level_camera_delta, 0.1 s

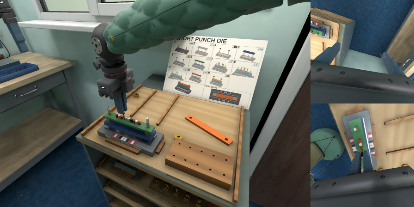R -117 299 412, 0 100 0, 45 0 89, 7. L -430 106 473, 0 100 0, -93 0 37, 110. Base. Camera 431, -2 56 83, 100 3 0

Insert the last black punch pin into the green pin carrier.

R500505500500500500493 L500500500
